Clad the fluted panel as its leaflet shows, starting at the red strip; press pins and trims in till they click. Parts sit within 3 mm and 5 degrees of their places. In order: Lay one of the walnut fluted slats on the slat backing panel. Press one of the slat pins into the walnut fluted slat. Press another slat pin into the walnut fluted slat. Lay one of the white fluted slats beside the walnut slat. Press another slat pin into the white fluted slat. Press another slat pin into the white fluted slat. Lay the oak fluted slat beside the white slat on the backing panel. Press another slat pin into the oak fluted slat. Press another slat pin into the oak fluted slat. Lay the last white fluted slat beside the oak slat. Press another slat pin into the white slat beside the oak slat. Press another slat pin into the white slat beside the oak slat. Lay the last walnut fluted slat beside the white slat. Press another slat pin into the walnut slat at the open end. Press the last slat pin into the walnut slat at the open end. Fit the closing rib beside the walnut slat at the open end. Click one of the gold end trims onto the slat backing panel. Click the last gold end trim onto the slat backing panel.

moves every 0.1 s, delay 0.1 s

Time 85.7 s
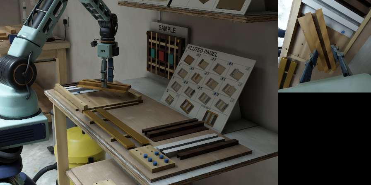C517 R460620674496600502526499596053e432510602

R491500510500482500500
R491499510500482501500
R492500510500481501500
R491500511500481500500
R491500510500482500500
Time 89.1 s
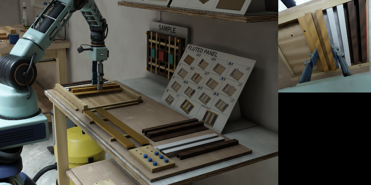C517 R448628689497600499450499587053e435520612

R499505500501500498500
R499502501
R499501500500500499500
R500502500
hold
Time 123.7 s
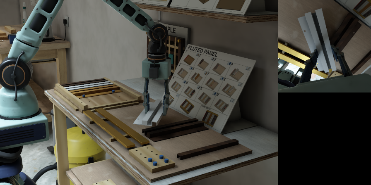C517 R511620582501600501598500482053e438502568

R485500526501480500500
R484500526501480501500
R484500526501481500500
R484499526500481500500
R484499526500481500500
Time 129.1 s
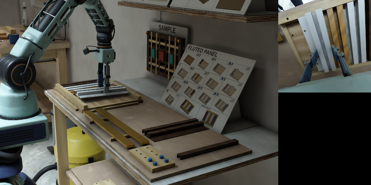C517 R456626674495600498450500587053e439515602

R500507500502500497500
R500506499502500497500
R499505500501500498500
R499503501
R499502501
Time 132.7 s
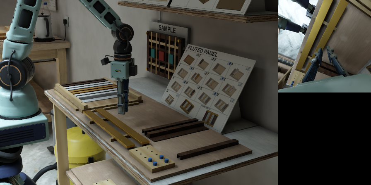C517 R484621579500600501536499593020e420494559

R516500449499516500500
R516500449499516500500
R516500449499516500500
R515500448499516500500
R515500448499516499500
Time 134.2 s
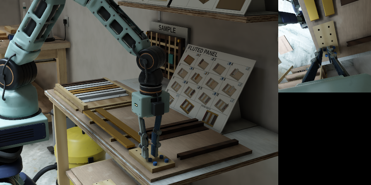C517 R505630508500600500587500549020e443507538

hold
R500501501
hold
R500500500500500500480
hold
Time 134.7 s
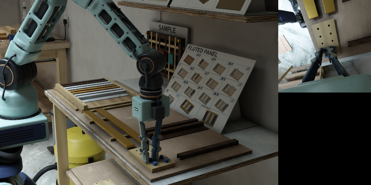C517 R505632508500600500587500549020e443507538

hold
hold
hold
hold
hold
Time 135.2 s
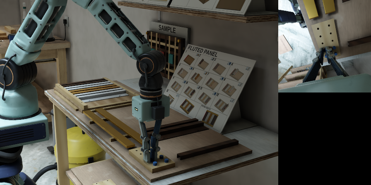C517 R505632508500600500587500549011e443507538

hold
R500496500
R500492500
R500487500
R499485502
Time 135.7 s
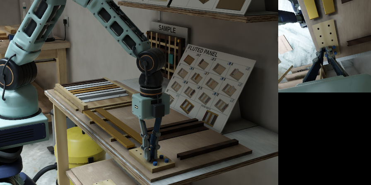C517 R505628508500600500587500549010e442506539

R495482511
R490482524
R484487537
R480493545
R478498549
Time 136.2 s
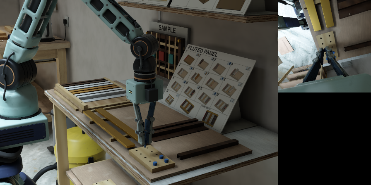C517 R499621522501600499587499549010e432499546

R478499550
R478500550
R479500550
R478500550
R478500550
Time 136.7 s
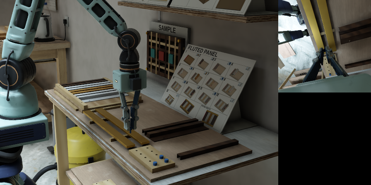C517 R487621550501600499587500549010e420494556

R478500550
R479500549
R478500550
R479500550
R479500550
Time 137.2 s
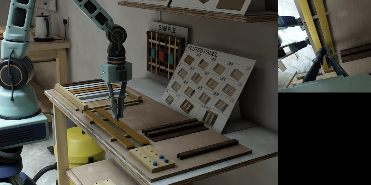C517 R475621577501600499587500549010e412492562

R478500550
R478500550
R479500550
R479500550
R478500550
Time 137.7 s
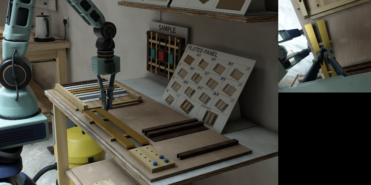C517 R465621601501600499587500549010e411491566

R478500550
R479500550
R478501550
R478501549
R478501550
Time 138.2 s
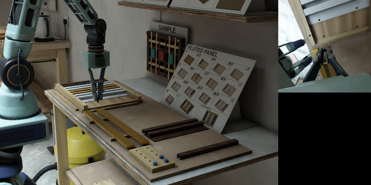C517 R452621631500600499587500549010e416494576

R479503548501499500500
R481506543
R485508535
R491509522
R496509511
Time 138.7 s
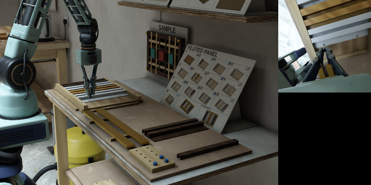C517 R443624651500600499587500550010e421499588

R499506504
hold
hold
R500500500
hold
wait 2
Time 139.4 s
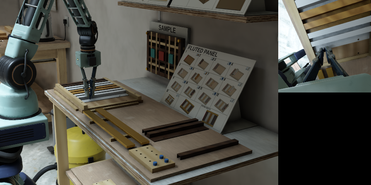C517 R443626652500600500587500550010e422499589

R499502499
R498504499501501500500
R498505500
R499505500
R500506499
R500506500
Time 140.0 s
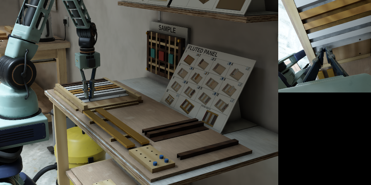C517 R442628652500600501587499549010e422500589

R500504500
R500503500
hold
hold
R500506500
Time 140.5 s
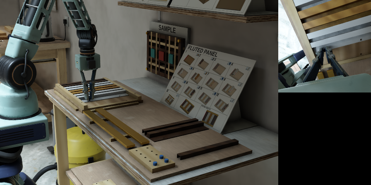C517 R442629652500600501587499549010e422500590

R500510500
R500512500
R500513500
R500511500
R500510500499500500500
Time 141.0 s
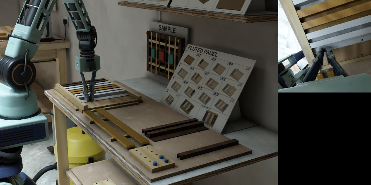C517 R442631652501600502587499549010e423501591

R500505500
R500499500
R500498500
hold
hold
R500498500500500500510
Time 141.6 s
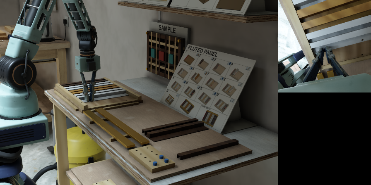C517 R442631652501600501587499549010e423501591

hold
hold
hold
R500496500
R500488499
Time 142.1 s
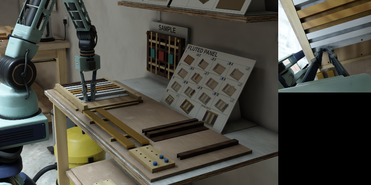C517 R442630652501600501587499549021e423500590

R505481490
R513479475
R520483462
R524491454
R525497451
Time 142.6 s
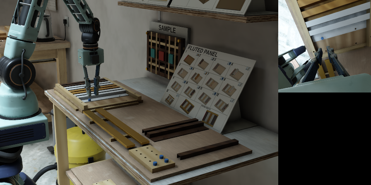C517 R450621637501600501587499549021e417495578

R526500451
R526500451
R526500451
R525500451
R525500451
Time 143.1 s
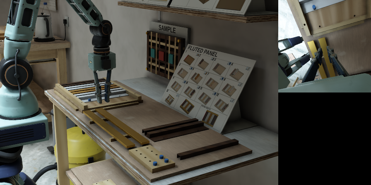C517 R464621610501600501587499549021e413492568

R526500451
R526500450
R526500450
R525500451
R526500451499500500500
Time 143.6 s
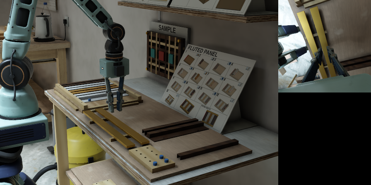C517 R477621583500600501587499549021e415492563

R526500451
R526500451
R526500450
R525500452
R525501450
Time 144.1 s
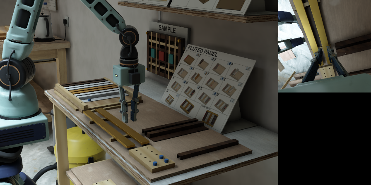C517 R491621557500600501587499549021e424495557

R526501450
R527500450499500500500
R525500452
R525501451
R525505453
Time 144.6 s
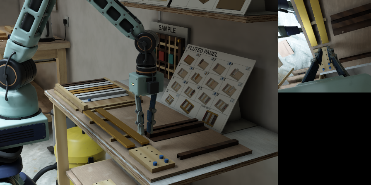C517 R503621533499600501587500549021e433499549

R523510456
R519516464
R513520475
R507519486
R503514495
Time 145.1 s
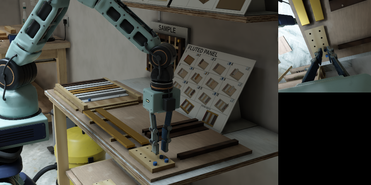C517 R513629513499600501587500549021e446509538

R501508499
hold
R500501500
R500500500
R500500500500500500479
hold
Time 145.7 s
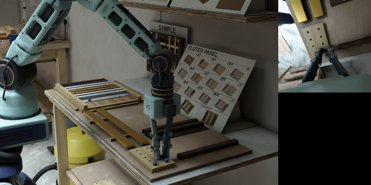C517 R514632513500600500587500549021e447510538

hold
hold
hold
hold
hold
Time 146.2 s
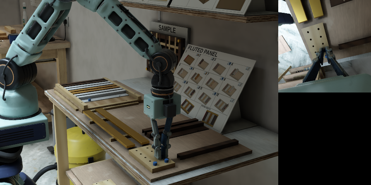C517 R514632513500600500587500549011e447510538

hold
R500496500
R500492500
R500488500
R499485502
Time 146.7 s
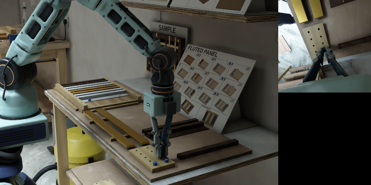C517 R514629513500600500587500549010e447509538

R497482513
R494481526
R490487540
R488494550
R487498555
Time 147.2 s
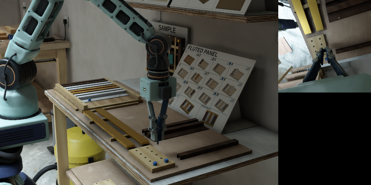C517 R510621529500600500587500549010e439502546

R487500555
R486500555
R486500555
R487500554
R487500554
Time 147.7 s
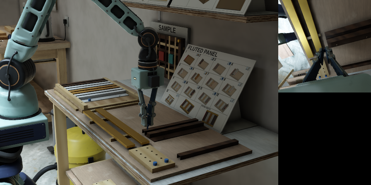C517 R503621559500600500587500549010e433498557

R487500554
R487500555
R487500554
R487500554
R486500554
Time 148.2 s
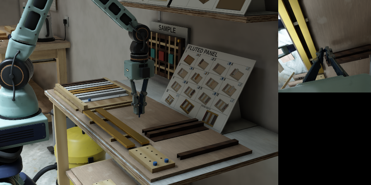C517 R496621588500600500587500549010e430497566

R486500555
R487500554
R487500554
R487500554
R486500554
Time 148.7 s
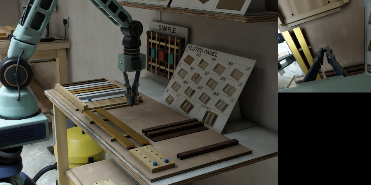C517 R489621617500600500587500549010e431500576

R487500555
R487500555
R487500553
R486501554
R486502553
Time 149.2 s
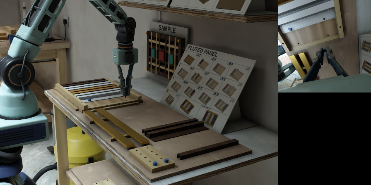C517 R481621647500600500587500549010e434505589

R487502553
R488505548
R490508538
R494510525
R497509513
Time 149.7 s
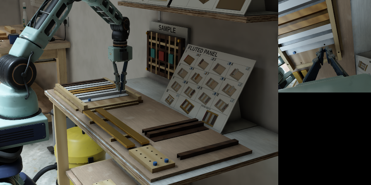C517 R476624669499600500587501549010e436512601

R499506504
hold
R500501500
hold
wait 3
R499502499500499499500
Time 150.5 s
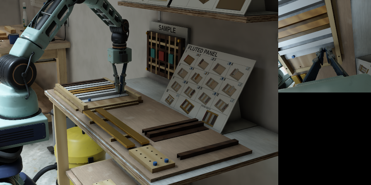C517 R476626671500600501587500549010e437515604

R499504499
R499504499
R500504500
R500505500
R500506500
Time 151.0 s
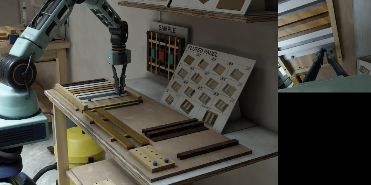C517 R475628670500600501587499550010e437515604

hold
R501503500
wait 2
R501507500
R501511500
R501513500
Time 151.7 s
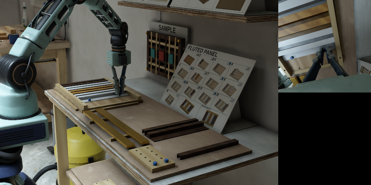C517 R475630670500600501587499550010e438516605

R501514500
hold
R501509500
R501504500499500500500
R501499500
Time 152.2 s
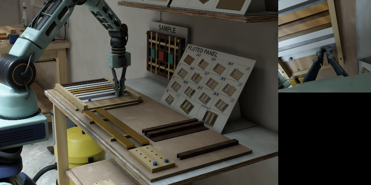C517 R475631670501600501587499550010e438516605

R501497500
hold
hold
R501497500500500500510
hold
hold
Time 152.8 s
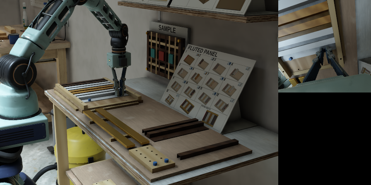C517 R475630671500600500587500550014e438516605

hold
R499497499
R500488499
R505481490500501500500
R514480474500503500500
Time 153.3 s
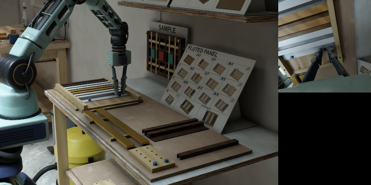C517 R476626670501600500587499550021e437514603

R520484462500508500540
R521491460500514500540
R520498463500517500540
R520500464500519501539
R519500465500520501500
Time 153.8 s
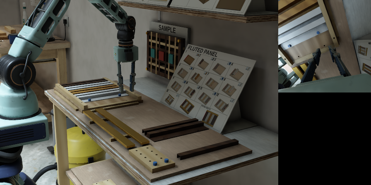C517 R486621651501600501595499530049e436507592

R519500465499520500500
R518500465499519500500
R519500465499519500500
R519500465500520500500
R519500466500520500500
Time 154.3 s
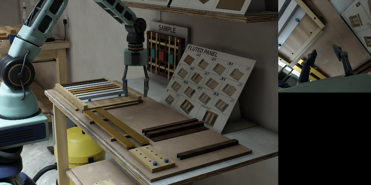C517 R496621632500600500600500493068e437505585

R519500466500519500500
R519500466499519500500
R519500465499520500500
R518500466500519500500
R519500465500519500500
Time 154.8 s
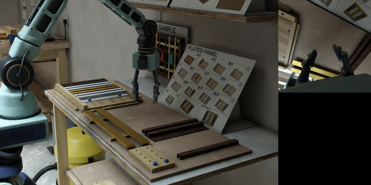C517 R506621613500600500590500457068e439505580

R519500465500519500500
R519500465500520500500
R519500465500520500500
R519501465499519500500
R519502464499519500500e509506497
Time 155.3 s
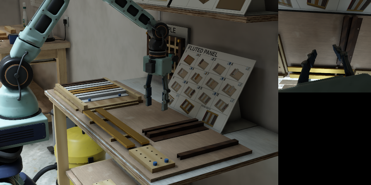C517 R516621594500600501569501428068e444506576

R519503466500517499500
R520505465500514499500
R516507470500508500500
R510509482500503500500
R504507493
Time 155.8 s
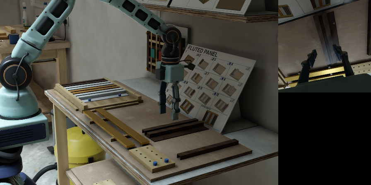C517 R525623577500600501550501413069e449510573

R501504498
hold
hold
hold
hold
R501507500
